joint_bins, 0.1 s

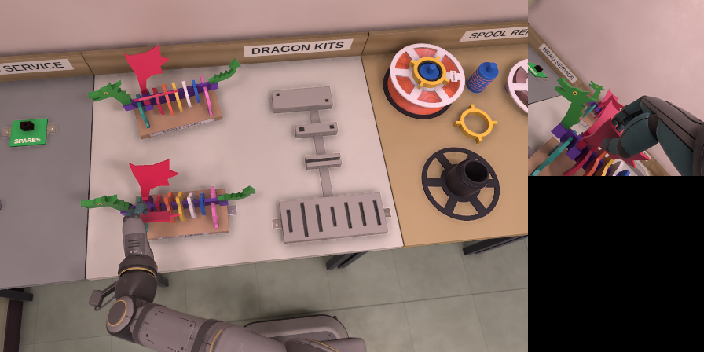R joints -32 20 31 110 83 -61 -59, 441 338 180, 53 0 -85, 85 0 53, 18, tips 12 25 104, 17 55 105, 3 56 105. Torso joints 504. Base. Camera 213 139 981, 35 -6 -93, -11 -99 3

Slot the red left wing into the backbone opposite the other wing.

129 116 131 134 137 129 123 101 128 128 128 128 128 128 128 128 128 128 128 128 128
